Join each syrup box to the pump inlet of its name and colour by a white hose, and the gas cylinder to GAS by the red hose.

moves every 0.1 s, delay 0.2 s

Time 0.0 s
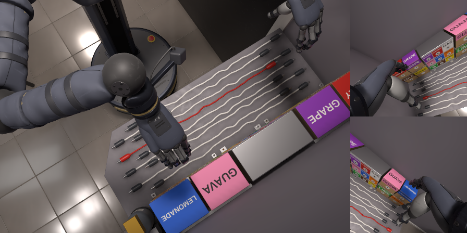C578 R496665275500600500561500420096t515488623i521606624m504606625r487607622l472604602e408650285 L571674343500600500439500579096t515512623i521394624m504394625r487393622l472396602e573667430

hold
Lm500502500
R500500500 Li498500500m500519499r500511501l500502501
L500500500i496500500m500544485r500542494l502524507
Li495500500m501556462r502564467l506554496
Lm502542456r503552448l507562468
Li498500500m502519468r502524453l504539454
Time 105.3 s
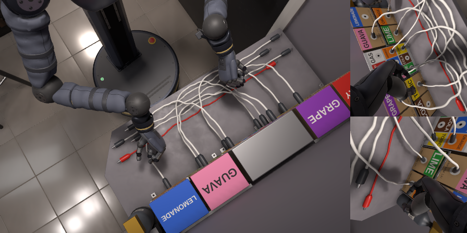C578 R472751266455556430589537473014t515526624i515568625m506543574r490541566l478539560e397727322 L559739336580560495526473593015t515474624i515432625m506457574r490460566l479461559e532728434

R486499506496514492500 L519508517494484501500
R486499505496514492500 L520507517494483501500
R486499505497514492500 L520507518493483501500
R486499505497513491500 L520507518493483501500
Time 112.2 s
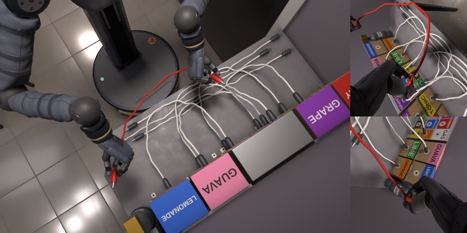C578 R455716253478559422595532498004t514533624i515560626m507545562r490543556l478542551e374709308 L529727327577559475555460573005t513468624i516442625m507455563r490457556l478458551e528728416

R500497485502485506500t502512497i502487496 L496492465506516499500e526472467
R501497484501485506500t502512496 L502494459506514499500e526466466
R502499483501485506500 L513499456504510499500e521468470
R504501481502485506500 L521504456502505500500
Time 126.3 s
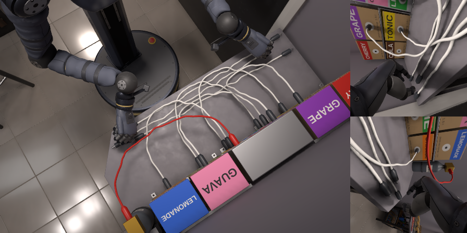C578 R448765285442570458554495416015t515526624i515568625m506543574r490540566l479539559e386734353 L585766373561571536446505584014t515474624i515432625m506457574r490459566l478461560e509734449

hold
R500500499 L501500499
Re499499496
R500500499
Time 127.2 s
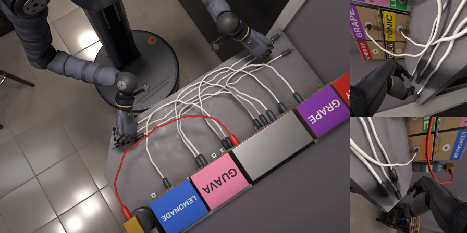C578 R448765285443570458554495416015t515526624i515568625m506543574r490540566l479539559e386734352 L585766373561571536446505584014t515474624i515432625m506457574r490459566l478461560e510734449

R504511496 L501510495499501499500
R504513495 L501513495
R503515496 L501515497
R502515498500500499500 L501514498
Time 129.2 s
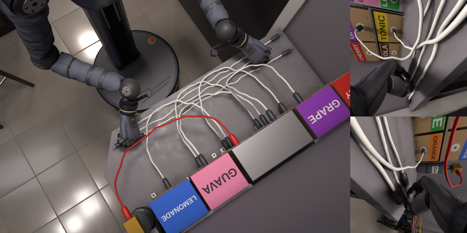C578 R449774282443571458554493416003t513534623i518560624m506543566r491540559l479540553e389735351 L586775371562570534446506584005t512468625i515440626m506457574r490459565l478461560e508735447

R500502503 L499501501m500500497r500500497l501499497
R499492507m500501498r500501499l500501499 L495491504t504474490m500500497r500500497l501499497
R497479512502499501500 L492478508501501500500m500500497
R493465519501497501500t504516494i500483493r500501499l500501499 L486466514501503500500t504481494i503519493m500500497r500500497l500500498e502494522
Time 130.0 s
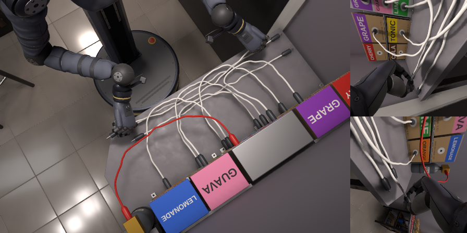C578 R446756294445570455560496420005t515533623i516560624m506545562r490542556l478542551e381733355 L578757379565569532453504588004t513467624i515440626m507456566r490459559l479460553e509732459

R532472514501486504500t501517494i502484494 L511459487505511499500t503478492i504521491m500499498r499499498
R545480508501485504500t501514495i502486495 L522464476505511499500t503480493i503519492m500499498l500499499
R550486505501485504500t501507498i501493498 L527469470505511499500t503487496i502512496
R550487504500485503500 L527470468505511499500t503486496i501513496r500499499
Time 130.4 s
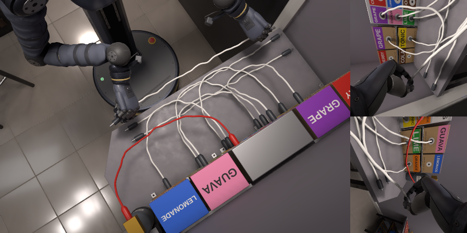C578 R458743301452569445575500434005t514533623i516560624m506545562r490543555l478542551e388734353 L581739375571566526467499594004t512467624i516441625m507455563r490458556l478459551e521728459

R549487504501485503500t501509498i501492498 L527471470504511499500t504483494i503516494
R549488505501484503500t501511496i502489496e537501484 L525478474505512499500t503480494i503519493
R549490505501483503500t501514495i502486495e534498483 L523488477506515499500t504478492i504521491
R547496505501483503500t502516495i503484494e528497483 L520500482506516499500t504476491i504523490
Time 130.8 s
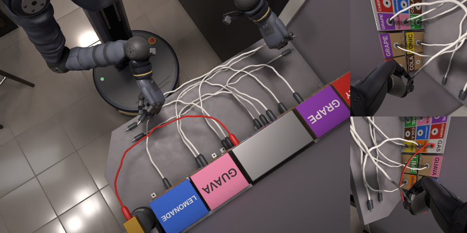C578 R480738303462567436588505453005t514533623i516561625m506545562r490543555l478542551e405736347 L593727362575563518483491598005t513467624i516440626m507455563r490457556l478458551e538723448

R544501505501483503500t502518494i503482493e522493474 L517508488506517498500t505474489i505526488
R539506505501482503500t503521492i504480491e516492474 L513514492506517498500
R536510505501482503500e512494482 L512516495506517499500t507475490
R535512505502482503500t503522492i504478491 L511518495506517499500i503525489
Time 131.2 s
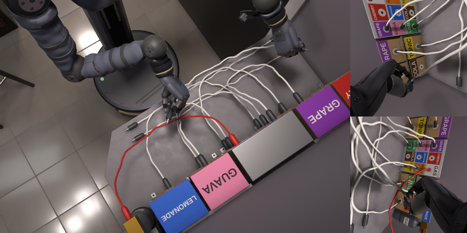C578 R500737305476565428597511478004t513533623i516560624m506545562r490543555l478542551e416734338 L601730356580560505508481598003t510466624i517441625m507455563r490457556l478458551e546716449

R535512505502482503500 L512518495506517498500
R535512505501482503500 L512519496507516498500
R535512505501481503500t508520493 L512518496507516499500
R536512504502481503500 L512518495507517499500t507477491i504521491
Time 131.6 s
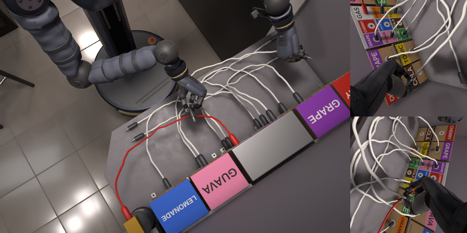C578 R516743307492565425599516504000t508537622i527556624m506545562r490543555l478542551e422731333 L607737353581558491531471591004t512467624i516441625m507455562r490457556l478458551e552710452

R536512504502482504500t512518493i493481490 L512518495506517499500t507475490i504523490
R537514502501482504500t513518493i493480490 L513520494506517498500t507473490i504525489
R538517497501482503500t514519493 L514521493507517498500t505477492i501522491
R538521489501485502500t512523491i501480491 L515523491507516498500t505485496i498515494r500499500
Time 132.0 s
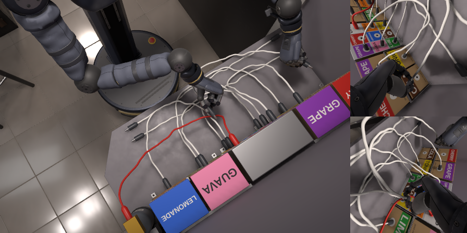C578 R533748309509567426592522531003t510534623i519558624m506545562r490543555l478542551e431727328 L612746350578558477551462577003t513466624i520441626m507455562r490457556l478458551e557705450

R536525480501488502500t505525490i503482492 L516525488506516499500t506483494i501517493
R531526476501491501500t499524490 L516528485506516499500t504487496i502512496
R526524476501493501500t496521492i503483493 L517528483506514499500t502485496i502513496
R520520481501495501500t497522492i504480492 L514524485505511499500
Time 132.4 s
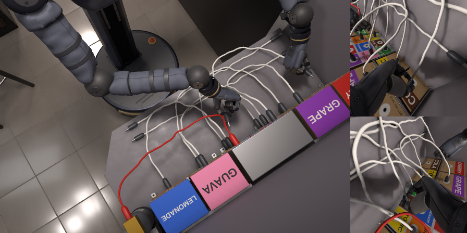C578 R549758302520568429584525547004t522533624i516559624m506545562r490543555l478542551e442720323 L619757345572560465567454559005t515467625i516440625m507455562r490457556l478458551e560703439

R514514485501497500500t497522491 L510518489503508499500t502483494i503516494
R507507493t498521492i503478491 L504510495502505499500t502481493i504519493
R501502498t500518494i500480492 Lt501488496i502513496
Rt502510497i499487495
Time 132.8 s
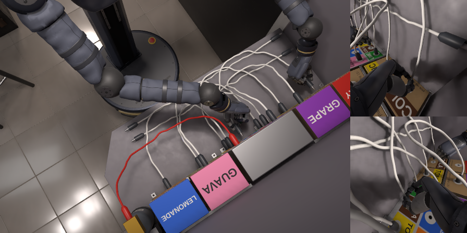C578 R556765295522569431582526552004t515534623i519560625m506545562r490543555l478542551e449715322 L623765340568561459573450547004t515467625i517440626m507455562r490457556l478458551e560703426

Rt503507498i502491497 L500500501
Ri501491497
Rt501509497
hold
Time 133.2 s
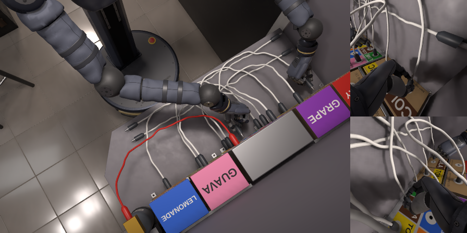C578 R556765295523569431582525552005t516532624i516560625m506545562r490543555l478542551e449715322 L623765340568561459573450547005t515467625i515439626m507455562r490457556l478458551e560703426

R501500500 L501500499501502500500
R502502500e503496497 L502501498502505501500
R503503500e504494495 L503501496502504502500
R502503498501500501500e503494495 L503500496501502501500t500488496i502514495
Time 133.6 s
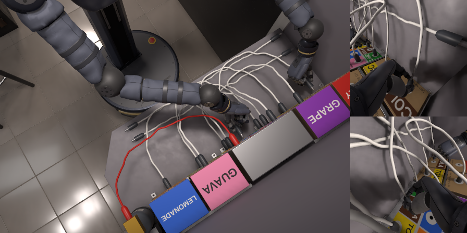C578 R556765296523569431582525552005t515532624i516560625m506545562r490543555l478542551e449714321 L624766339566562458575450543005t515467624i515439626m507455562r490457556l478458551e560703424

R501501498t499509497e503496497 L502499496
R501500498 L502499497
R501499498 L501499498
R502498496 Lt500486496
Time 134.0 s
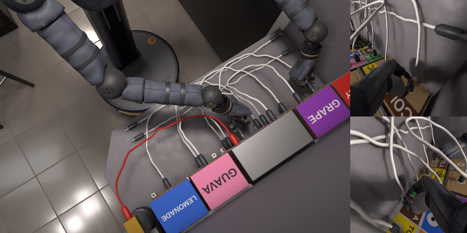C578 R557766295522569431581526552005t514532623i516560625m506545562r490543555l478542551e451713320 L625766338565563457576450542005t514467624i516440625m507455562r490457556l478458551e560701420

Lt500487496i502512496
hold
R500499499t500511497i502489496 Lt501485496i503514495
Rt500513496i502487495 Lt501482495i503517494
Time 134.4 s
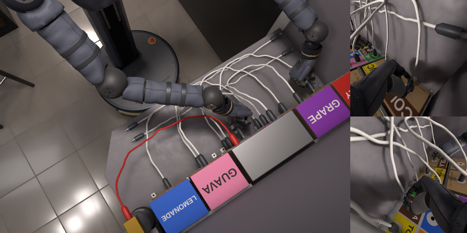C578 R558766294522569431581526552005t514532623i516560625m506545562r490543555l478542551e451712320 L625766338565563457576450542005t514467624i516440625m507455562r490457556l478458551e560701420

Rt501517495i503484494 Lt500487496i502513496
Ri503484494 Lt500487496
Rt501520493i504481492 L500500498t500483495i502517494
R501499499t500518494i502483493 Lt501481493i503520492
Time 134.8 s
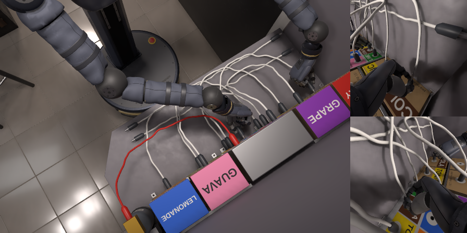C578 R557766294522569431581526552005t514533624i516559624m506545562r490543555l478542551e451712320 L625766338565563457576450542005t514467625i516440626m507455562r490457556l478458551e560701420

R501499498t500515495i501485494 L500499496t501479492i503522491
R502499496t500517494i501483493e502495495 L501499495t501476491i504524490
R503500494t501520493i503481492e503493493 L502499494t502474490i505526488
R503500493t501523492i504479491e503493494 L503499493
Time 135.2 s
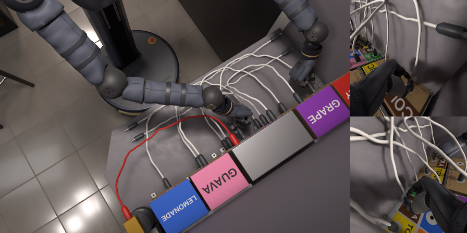C578 R558765294522569431581526552005t514533624i516559624m506545562r490543555l478542551e451711319 L625765337565563457576450542004t514467624i515440626m507455562r490457556l478458551e560701419

R502500491e503494495 L503499493
R503500490 L503499492t501474490
Rt500522492
R502501495 L502499494
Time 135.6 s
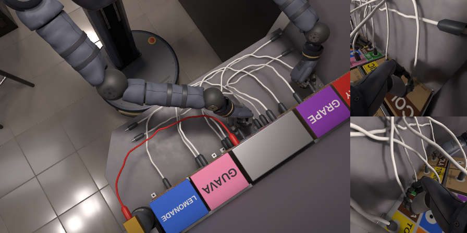C578 R558765292522569431581526552004t515533624i520559625m506545562r490543555l478542551e452709317 L626765336565563458576450542004t514467624i516441625m507455562r490457556l478458551e560700417

hold
R502501495
Rt500521492 Lt501475490i504524489
R501501497t500510497i499490496 L501499496t500488496i501512496
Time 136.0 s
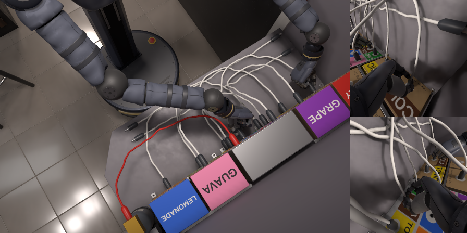C578 R558765292522569431581526552004t515533624i520559625m506545562r490543555l478542551e452709317 L626765336565563458576450542004t514467624i516441625m507455562r490457556l478458551e560700416

R500501499t500499500i500501500 L500500498t500501500i501500500
R498502503t500498500i500502500 L498500501t500502500i501499500
R495502507t500497500i501502500 L496501506t500502500i501497500
R494502509t500497500i501502500 L495502508t500503500i500497500
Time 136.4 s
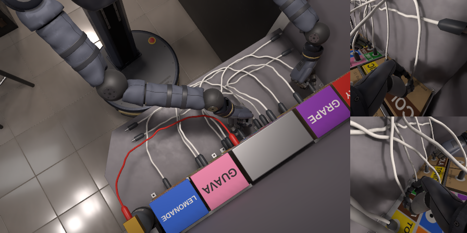C578 R558765292522569431582526552007t515532624i520562625m506545562r490543555l478542551e451710317 L625765336565563457576450542007t514469625i516439626m507455562r490457556l478458551e560701418

R495500508 L495501508t500505500i499494500m500501503r500502502l500501502
R497500506t500497500i498502500m500499504r500499502l500499501 L497500506m500501506r500503504l500501503
Ri497503500m500499506r500498506l501498505 Lt501502500i499497500r500502507l501503504
Ri496503500r500498504l500498503 Lm500500506l501501505
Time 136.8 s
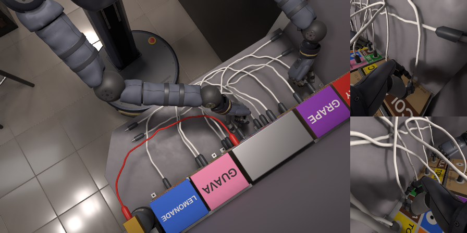C578 R556765295522569431581526552011t515529624i521564625m506545563r490543556l478542551e449712317 L624766339565563457576450542014t514473625i516433626m507456565r490459558l478459553e560702423

Ri497503501m500500506r500497504l501498505 Lm500500502r500500503
Rt500500501i497503501m500499507r500499506l500499504 Lt500498500i499502500m499500506r500500504l500500503
R500499500t500504500i498497500l501499505 L499499500t500494500i500506500l500500503
R500498500i499495500m500500503 L498499500i500506500
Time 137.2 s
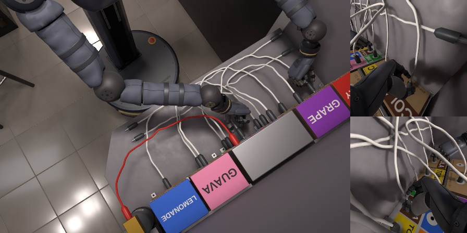C578 R556766295522569431581526552014t515527624i516568626m506544571r490540562l479539557e449712318 L624766339565563457576450542014t515473625i515433626m507457571r490459564l479460558e560702423

Rt500505500i500494500 Lt500495500i501507500m500500501
Ri500495500 Lt500495500i501507500
Rt500503501i500494500 Lt500495500i501507500
Rt500504500i500494500 L500500500t500497500i501507500
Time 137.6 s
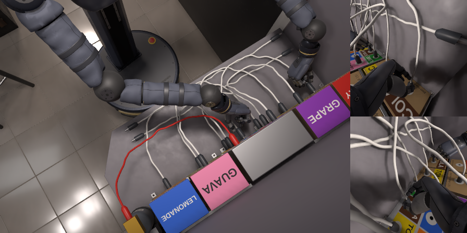C578 R556765295522569431581526552006t515532624i516562626m506544574r490540566l479539560e449712317 L623766339565563457576450542004t515467625i516441626m506457574r490459566l479461560e560702423

R500499499t500505500i501494500 L500500499t500491497i501510496
R500499498t500501500i501495500 L501500498t502477490i504524488m500500497r500500497l500500498
R501500496t501514495i503485494m500500498r500500499l500500499 L503499496t504463481i507535479l501500497
R502500493t502524490i504475488m500500497r500500497l500500497 L504498494t506457477i509541474m500500497r500500497
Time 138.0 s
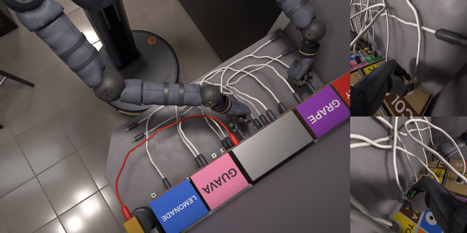C578 R556765295522569432581526552001t515534625i516558627m506544574r490540566l479539560e449711317 L623766339565563457576450542000t515465624i516445626m506457574r490459566l478461559e560702423

R504499490t504534483i506468481m500500497l501500497 L506497491t506455473i509543470m500500497r500500497l501499497
R505499486t504538481i506464478m500500497r500500497 L508497487m500500497r500500497
R507500482t504541477i507461474m500500497r500500497l501501497 L509497483m500500497l500500498
R508501478t505544474i508458471m500500497 L510497478m500500497r500500497l500500498
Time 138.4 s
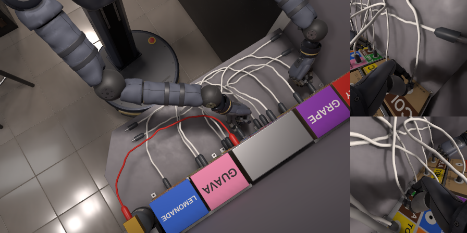C578 R557765295522570432581525552000t517536624i518555625m506544571r490540563l479539557e451710317 L624765339564564458576450542000t516462624i517444626m506456569r490459561l479460556e560701419

R508501475m500500497r500500497 L511498478
R507501475i509457470m500500497r500500497l500500498 L511497476t505458474i509546469m500500497r500499497l500499498
R508501474m500500497l500500498 L511497475
R508501474m500500497r499501497l500500498 Lm500500497l500499498
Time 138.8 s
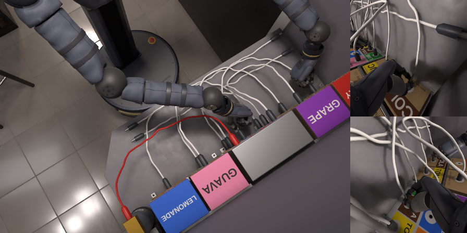C578 R557764293522570433581525553000t518538624i517557626m507544567r491540560l479540554e453709317 L625765338564565459577450541000t517460623i517441626m506456566r490459559l479460553e560699413

R507501478 L508498479m500499498r499499498
R505502485m500501498l500501499 L505500485
R503502490 L503501489
R502502493 L501501492
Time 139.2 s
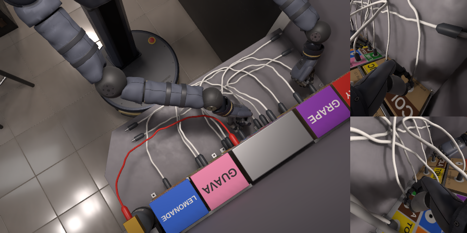C578 R557764293522570432581526553000t518539623i517558626m507544564r490541557l479540552e452709317 L625765338564564458577450541000t517460623i517441626m506456563r490458556l478459551e560700415

R502501495r500502499l500501499 L501501493
hold
hold
R503500494t505540476m500500499 L501500493499499499500t505460476m500499499r500499500
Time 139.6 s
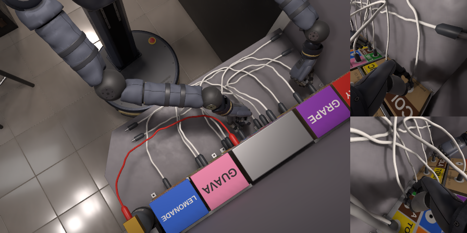C578 R557765294522570432581526552000t516539623i516558626m507545563r490542556l478541551e451710317 L625765338564564458576450541000t516460623i517442626m506455563r490458556l478459551e561701419

R503498496t503532482i507462478m500500501r500500501l500500501 L500499493t503468482i507539477m500500501r500500501l500500501
R501495499t500512495i502484493m500500502r500499504l500499503 L498496495t500489495i502517492m500502504r500501502l501502503
R500491502t499492500i499505499m500497508r500498509l501498507 L496493496t499509501i499496499m500501509r500502505l501503505
R499487505t499487501i499510500m500499506l501498504 L493490498t499513501i498490499m500501506r500501505l501502506
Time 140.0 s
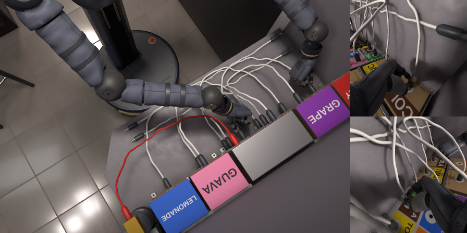C578 R557764294522570432581526552000t516538624i516558626m507545564r490542557l478541552e450710317 L625765338565563458576450542000t516461623i517443626m506456564r490458557l478459552e561702421

R496481509t498486501i499511500 L490486501t499514501i499488500
R484474514501502497500t499491501i499508501m500500502r500500502l500500502 L487486509498495501500i499491500m500500502r500500502
R475465516502504493500t500498500i500502500m500500502 L486486513496490501500t500503500i500498500m500500502r500500502l500500502
R468461514503506491500i500499500 L488487512495487501500t500499500m500500502r500500502
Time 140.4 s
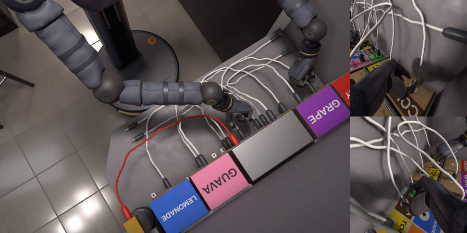C578 R554756297523569432582524551015t515526624i515568625m507543570r490541565l479539557e446712315 L621760339566563459575451545016t515475624i515431625m506457571r490459562l479461558e561702428

R465461510504507491500m500500502l500500502 L491490510494487501500m500500502r500500502
R463462508504507490500m500500502 L493492508494487501500m500500502r500500502
R463462508504507490500m499500502 L493494508494487502500
R464462509503507490500l501500500 L494494509494486502500
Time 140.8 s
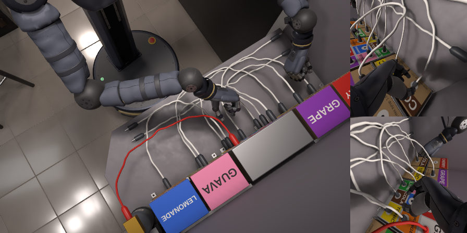C578 R540740303527570433589509545014t515526624i515567625m507543573r490541566l478539559e430718312 L617755344573561468565456563015t515474624i515432625m506457573r490459565l478461559e560704439

R464463509503507490500 L496494509495486501500
R462467508503510491500 L496495509495487501500
R461473505503513493500 L495495509494487501500
R464486500502515495500 L495496509495486501500
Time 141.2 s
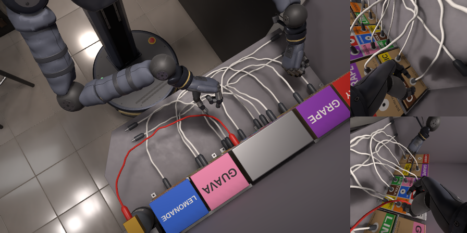C578 R524724306529569433594493534014t515526624i515567625m506543574r490541566l479539559e416721313 L615753348577560478551463578015t515474624i515432625m506457574r490459566l478461560e557706446

R467498496501517498500 L496497509495486501500
R470506495501519500500 L496497509495487501500
R473509494501519501500 L496497510495487501500
R474511493501519501500 L496497510494486501500
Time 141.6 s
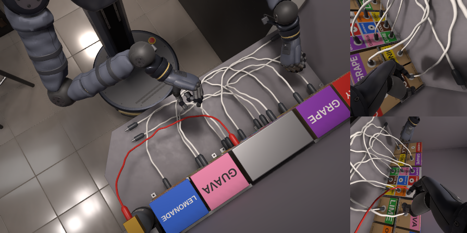C578 R508721305516569430599488510014t515526624i515567625m506543574r490541566l479539559e409726319 L613751352579560489535471589015t515474624i515432625m506457574r490459566l478461560e552710450

R474511493500519501500 L495498511494486501500
R473510493500519502500 L495498511495487501500
R473510493501519502500 L495498511495487501500
R474511492501519501500e495504511 L496498511495486501500
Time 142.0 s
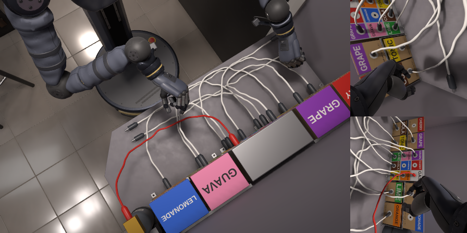C578 R496726302495570429598489482014t515526624i515567625m506543574r490541566l479539559e406730326 L611750358579561500516479596015t515474624i515432625m506457574r490459566l478461560e546716452

R474511492500518501500 L496500512495486501500
R473510492500518502500 L495500512495487501500
R473510492501519502500 L495499512495487501500
R474510492501519501500 L496499513495486501500
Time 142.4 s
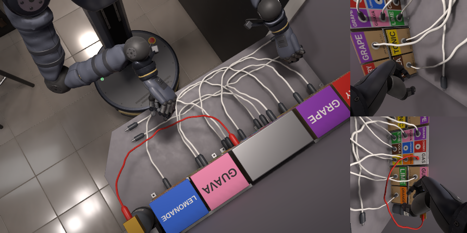C578 R484730298474571434589491456014t515526624i515567625m506543574r490541566l479539559e403732331 L609750363577563511496487599015t515474624i515432625m506457574r490459566l478461560e538722452

R474510492500518501500 L496500513495486501500
R474510491500518501500e498506519 L496501513495487501500
R473511491501518501500e501509530 L496500512495487501500
R473514491501518501500e502508531 L496502512495486501500
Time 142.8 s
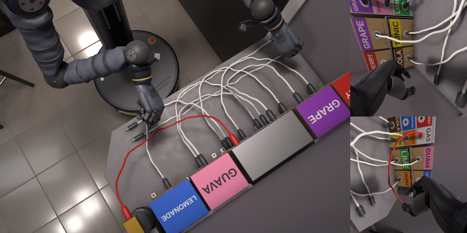C578 R471735295456571445574493433014t515526624i515567625m506543574r490541566l479539559e402734337 L607750369573566521476495597015t515474624i515432625m506457574r490459566l478461560e530727451

R475519491500518502500e499504521 L496504511495486501500
R481531489500515501500e495501512 L497508510495487501500
R488542489500510501500e493501508 L498514508495488501500
R496545491500505501500e494501505 L501522502497491501500
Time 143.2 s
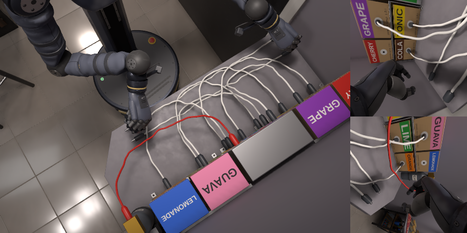C578 R461744291443571459554495416014t515526624i515567625m506543574r490541566l479539559e401736347 L605752375566569530457502590015t515474624i515432625m506457574r490459566l478461560e521731448

R502541493e495499497 L503528497498495500500
R504534495e496498495 L504526495
R503525496e498499498 L503520495500500500500
R501513498e499500500 L502510497
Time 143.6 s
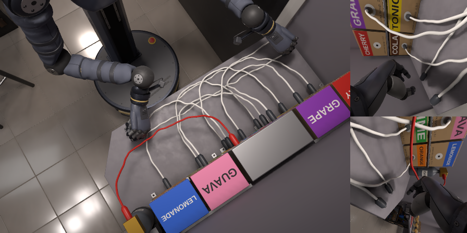C578 R460762288440570461550495414014t515526624i515567625m506543574r490541566l479539559e399736347 L606763374563571533449505586015t515474624i515432625m506457574r490459566l478461560e516733443

R500504500
hold
hold
R501503499 L500502500
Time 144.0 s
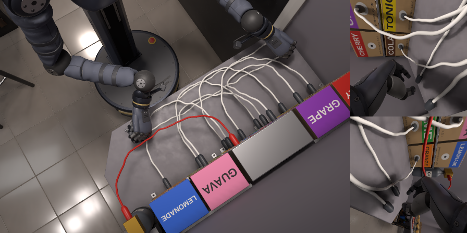C578 R460765287440570461550495414014t515526624i515567625m506543574r490541566l479539559e399736347 L606765374563570533449505586015t515474624i515432625m506457574r490459566l478461560e516734442

R503507497 L501505499
R504511496500500499500 L502507497
R504513495 L503508496
R503514497 L502509497
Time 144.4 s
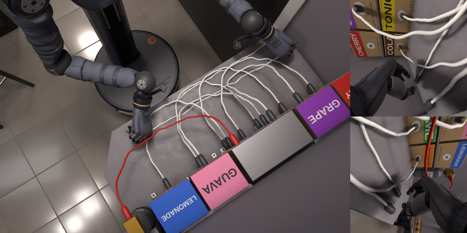C578 R461768286441571461550495414014t515526624i515567625m506543574r490541566l479539559e400736347 L607767373563571533449505586015t515474624i515432625m506457574r490459566l478461560e516734442

R503514499 L502508497500501500500
R505512502e503500497 L501508498
R508508504e505499494 L501509499
R510504506e506499493 L500510499
